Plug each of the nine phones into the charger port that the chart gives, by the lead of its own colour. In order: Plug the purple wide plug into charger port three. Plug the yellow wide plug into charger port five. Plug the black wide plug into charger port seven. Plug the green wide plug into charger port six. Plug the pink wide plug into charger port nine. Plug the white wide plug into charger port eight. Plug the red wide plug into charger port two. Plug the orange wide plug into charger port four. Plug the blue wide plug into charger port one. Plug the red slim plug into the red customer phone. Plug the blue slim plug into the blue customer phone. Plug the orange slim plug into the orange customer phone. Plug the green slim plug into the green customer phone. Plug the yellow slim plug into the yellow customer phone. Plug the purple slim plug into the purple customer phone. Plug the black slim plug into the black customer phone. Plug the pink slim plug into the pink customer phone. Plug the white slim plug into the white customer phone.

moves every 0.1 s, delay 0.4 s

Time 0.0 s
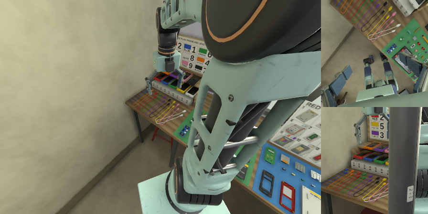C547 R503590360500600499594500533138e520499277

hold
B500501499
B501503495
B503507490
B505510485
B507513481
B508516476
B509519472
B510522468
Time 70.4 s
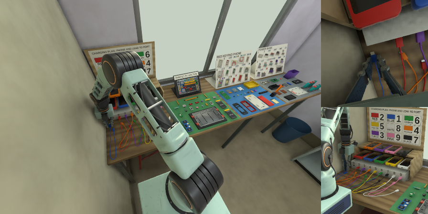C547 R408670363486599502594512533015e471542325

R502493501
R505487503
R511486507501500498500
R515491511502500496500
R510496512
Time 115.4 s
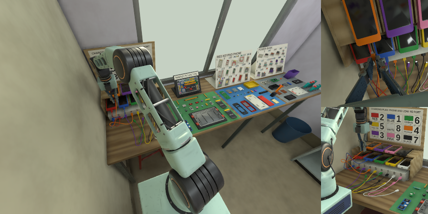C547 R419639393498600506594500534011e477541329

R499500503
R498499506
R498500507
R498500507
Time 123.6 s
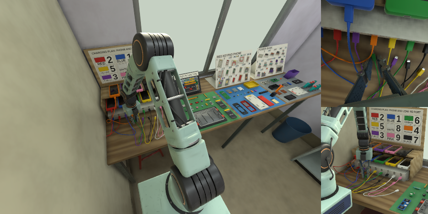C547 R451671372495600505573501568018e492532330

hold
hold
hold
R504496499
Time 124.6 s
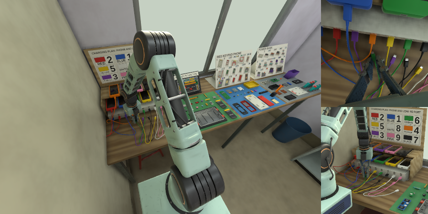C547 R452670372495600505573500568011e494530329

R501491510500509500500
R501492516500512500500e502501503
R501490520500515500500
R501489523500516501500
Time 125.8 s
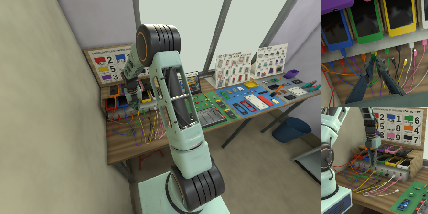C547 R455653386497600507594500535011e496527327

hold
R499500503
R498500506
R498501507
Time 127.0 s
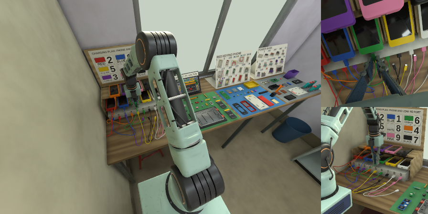C547 R453653394498600507594500533011e494531330

R500500500500500500500
R500500499
hold
hold
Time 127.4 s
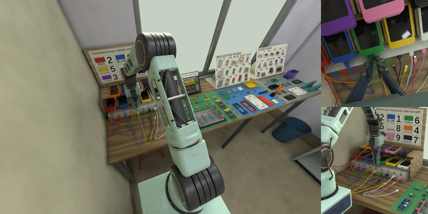C547 R452653395497600507594500533011e494532332

R500500499500500500510
R500500499500500500507
R500500500
hold
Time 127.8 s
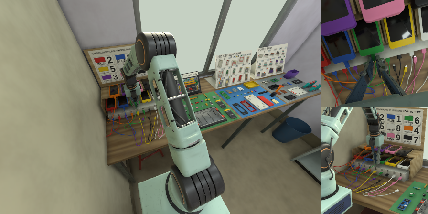C547 R452653395497600507594500533011e494532331

R501495500
R501486500
R503484499500501500500
R507491497500503500500
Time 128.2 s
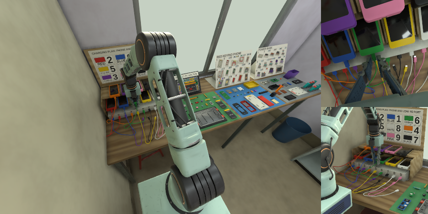C547 R452653394497600507594500533018e494531331

R517499493499506500500
R529504489499509500500
R538509485500512500500
R542515483500514500500
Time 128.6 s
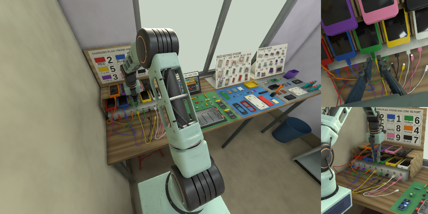C547 R453648394498600508595500532018e495529329

R544518483500514500500
R543519484499514500500
R537516485499512500500
R528513489499509500500
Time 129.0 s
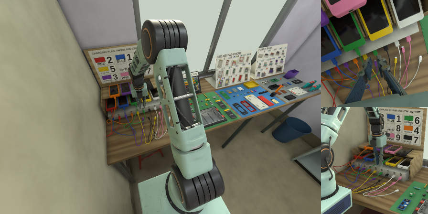C547 R467651389499600508599500517018e500524326

R517508493500506499500
R507503497
hold
hold
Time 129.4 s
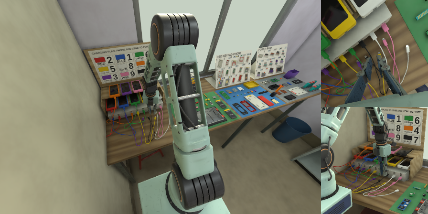C547 R484658382500600507600501498018e505521324

hold
hold
R498503498500501500488
R496506496
R495508495500501500500
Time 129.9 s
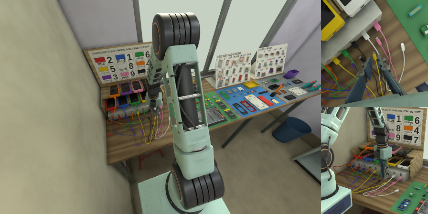C547 R487660381501600507600500494018e506521324

R496510496
R498514498500501500500
R500517500
R500512500
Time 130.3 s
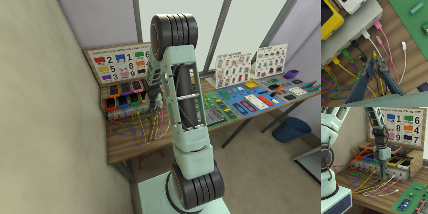C547 R486661380501600507600500493006e505522324

R500507500500500500515
R503503500
R505501500
R504500499
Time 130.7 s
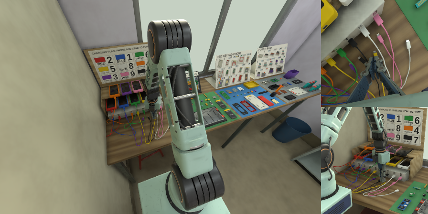C547 R486667379501600507600500492002e503525327

hold
R500500500
hold
hold
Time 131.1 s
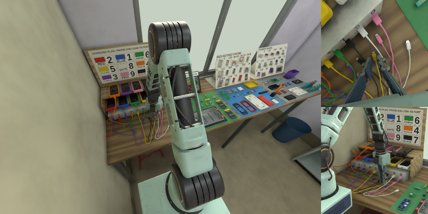C547 R487669379501600507600500492017e503526328

R501505500
R501509500
R500507501
hold
hold
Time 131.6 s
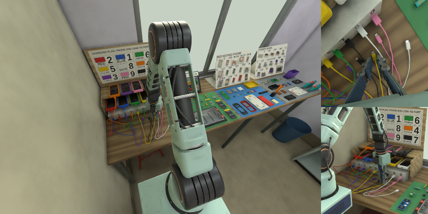C547 R487669379501600507600500492017e503526328

R500500500500500500483
hold
hold
hold
hold
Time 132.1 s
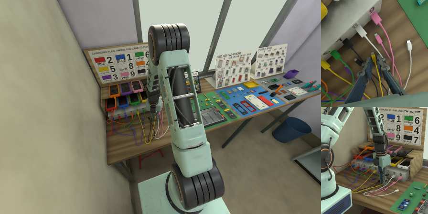C547 R487671379501600507600500492017e502527330

hold
hold
hold
R497495501
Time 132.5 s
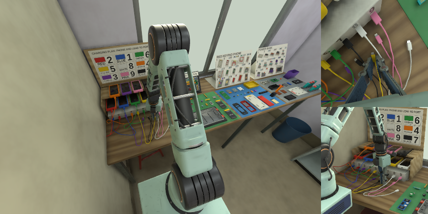C547 R487671379501600507600500492011e502527330

R495490501
R496483500
R498480501500499500500
R497481504500497501500
R495486507499495500500
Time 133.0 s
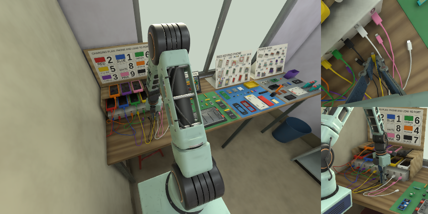C547 R487670379501600507600500492011e502527329

R491488514500490500500
R487488520500485500500
R485487524500483500500
R484486526500482500500
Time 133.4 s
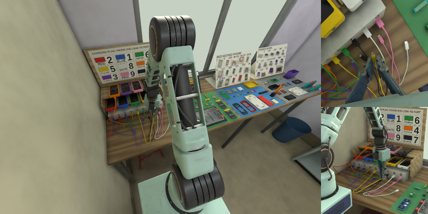C547 R485662380500600507600500495011e504523325

R486488522501484500500
R489492517501487500500
R493496513501493500500
R495498511
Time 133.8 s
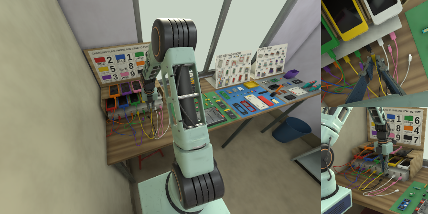C547 R479656389499600507598500517011e505524327

R497499506
hold
hold
hold
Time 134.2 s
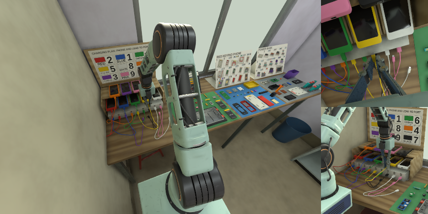C547 R475653397498600507595500533011e506527330

R499500503
R499500506
R499501507
R498501506
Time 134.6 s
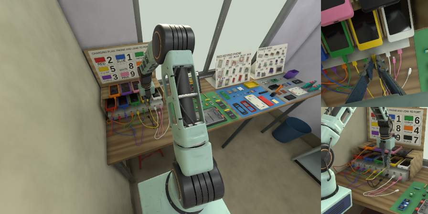C547 R474653397498600507595500533011e505528331

R498500507
R497500508
R497500509501499501500
R497500510
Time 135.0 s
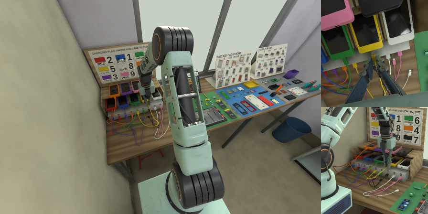C547 R474653400498600507595500532011e505529332

R497501509
hold
R499501502501500500500
R500500500
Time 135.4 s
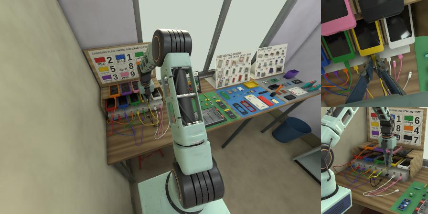C547 R473653402498600507594500533011e505531334

R500500499
hold
hold
hold
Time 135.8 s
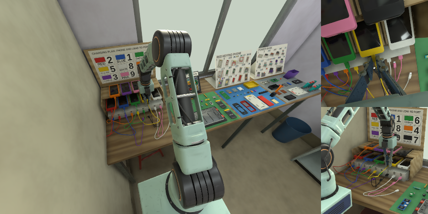C547 R473653403498600507594500533011e505531334

hold
hold
R500500499499500500510
R500500499499500500507
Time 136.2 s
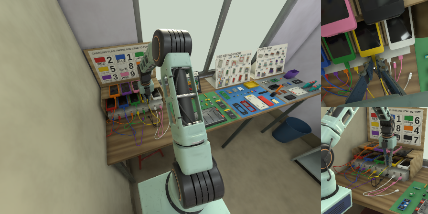C547 R473653403497600508594500533011e505531333

hold
hold
hold
R500493501
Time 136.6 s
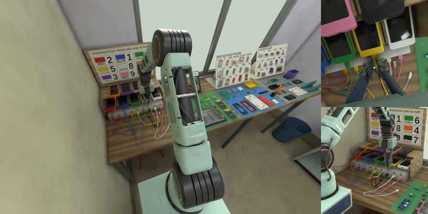C547 R473653402497600507594500533016e505531334

R500485500
R499486496500501500500
R498492491500503500500
R493498481500505500500
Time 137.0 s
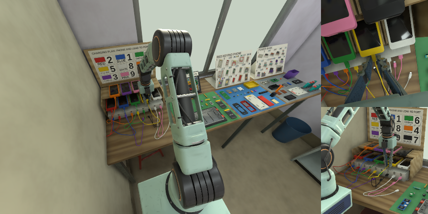C547 R473653402497600507594500533018e505531334

R489502470500508500500
R486504462500510500500
R485506460499511500500
R488506467499510500500
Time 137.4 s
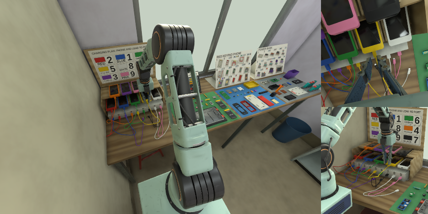C547 R472647400497600507595500530018e505528331

R491505476499507500500e495495491
R496503487
hold
R500500500500500500500
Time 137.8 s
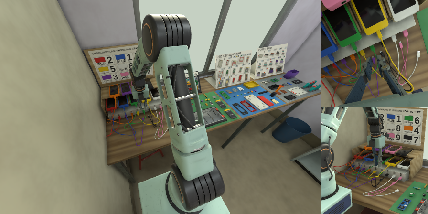C547 R466650383498600507599500516018e501522323

hold
R500501500500500500488
R499506500500497500500
R498513501500492500500
R498521501500488500500
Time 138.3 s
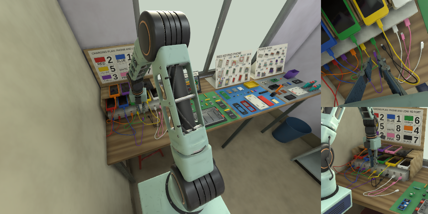C547 R465650379499600507599500511018e499520320

R498526502500486499500
R498527501500490499500
R499526500500495500500
R500519500
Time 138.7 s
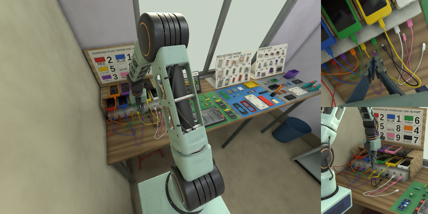C547 R464653379498600507599500517002e499521322

R500511501500500500515
R500505499500502500500
R501502498500504500500
R501500497500505500500
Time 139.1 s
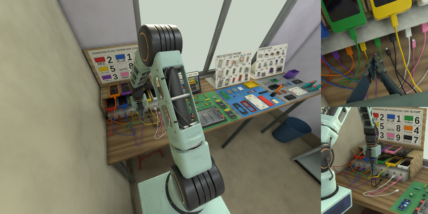C547 R464663379498600506595500530002e497528328

R501499498501506500500
R501500498501506501500
R501500497500506501500
R502500497499506500500
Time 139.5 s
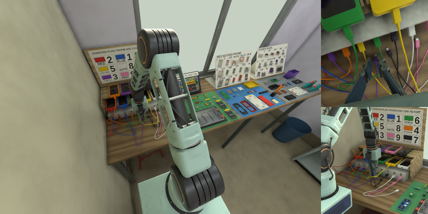C547 R464668379498600506596500528017e496529329

R501500497500505499500
R501500498500505500500
R501500498500505500500
R502500499500503500500
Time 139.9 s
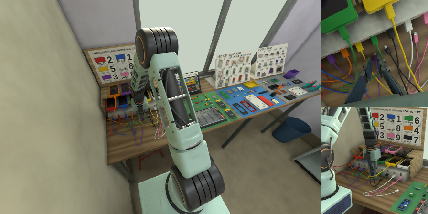C547 R464668378498600507598500519017e495528328

hold
hold
R500506500500501500500
R500511499
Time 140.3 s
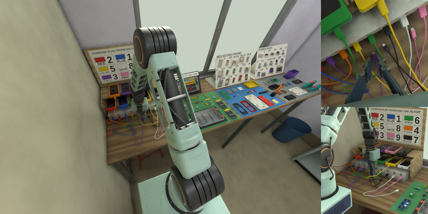C547 R465668377499600507599500512017e494528327

R500508500500501500500
R500502500
hold
hold
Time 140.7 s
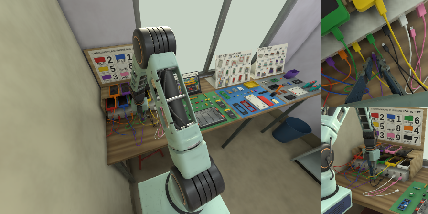C547 R465669377499600507599500510017e493528328

hold
hold
R500500500500500500483
hold
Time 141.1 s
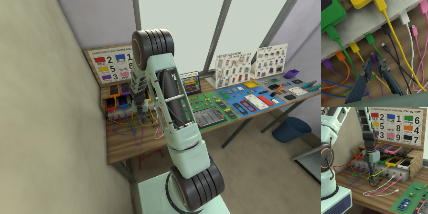C547 R465671377499600507600500509017e493530328

hold
hold
hold
hold
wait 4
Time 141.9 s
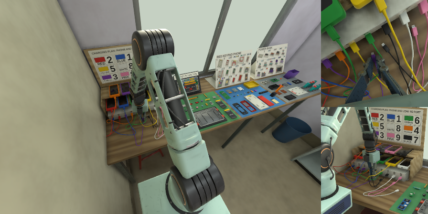C547 R465671376499600507600500509012e493530328

R499496502
R497491504
R497486504
R498482503
R498471503
R497462504500499500500
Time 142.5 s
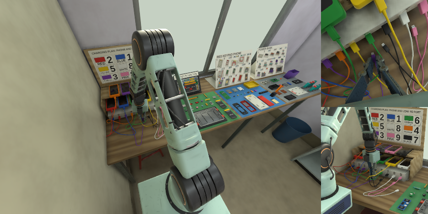C547 R465671377499600507600500509011e493529328

R496466504
R494476505499498500500
R489484510499497500500
R483487516500496500500
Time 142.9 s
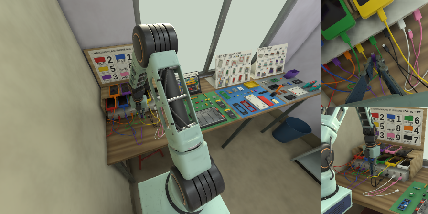C547 R464661378499600507600500509011e495525324

R475487522500493500500
R469485528500491500500
R466485530501491500500
R466485529501491500500
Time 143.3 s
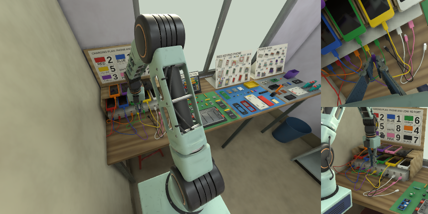C547 R461649381499600507599500513011e497521321

R473487524501492500500
R480490519501494501500
R487495514501497501500
R493498510
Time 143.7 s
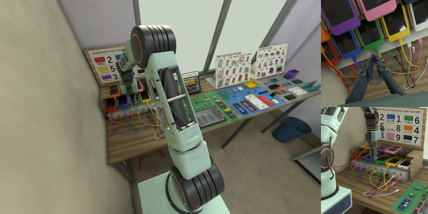C547 R448643393498600506597500524011e492528326

R497500506
hold
hold
hold
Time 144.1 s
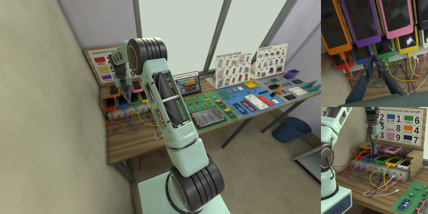C547 R439639401497600507594500533011e488536331

R500500503
R499501505
R499501506
R498500507
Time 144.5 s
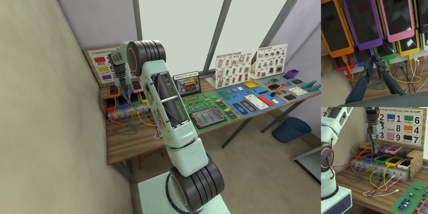C547 R438638403497600507594500533011e487537332

R498499508
R497501508501500500500
R497501508
R497500509
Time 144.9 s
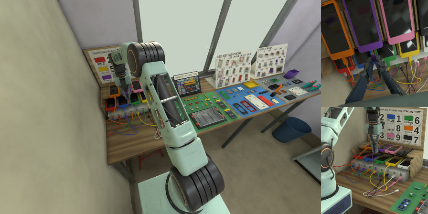C547 R437639405497600507594500533011e487538333

R497500509
R498501506
R500501502
R501501499
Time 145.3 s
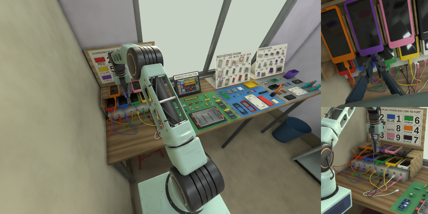C547 R436639408498600507594500533011e486542335

R501500498500500500500
hold
hold
R500500500500500500510
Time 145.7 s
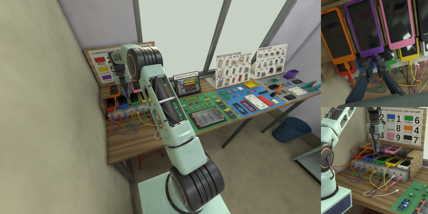C547 R436639409497600508594500533011e485542335

R500500500500500500507
hold
hold
R500499500
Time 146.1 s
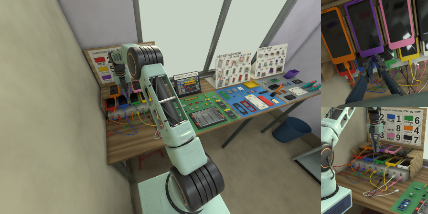C547 R436639408498600507594500533011e486541335

R500491500
R500484499
R504486497500499500500
R510494494500498500500
R521501488499496500500
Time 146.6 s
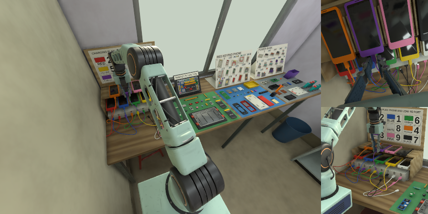C547 R436638408498600507594500533018e486541335

R531505481499494500500
R537512478500492500500e527476490
R538518477500491500500
R538521476499491500500
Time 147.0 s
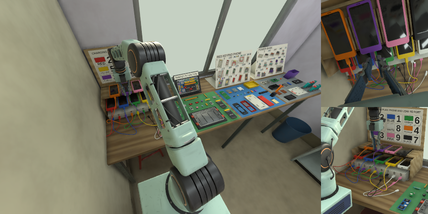C547 R439634407497600507594500534018e488537333

R537521476499491499500
R537521477499491499500
R535520478499492499500
R528516483499494500500
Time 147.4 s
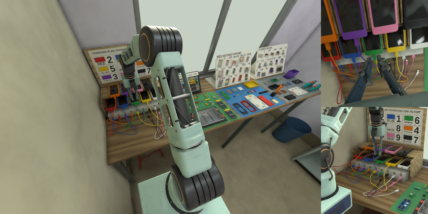C547 R454639398496600507589500545018e499527328

R520511488499496500500
R510505494
R503501498500499499500
R500500500
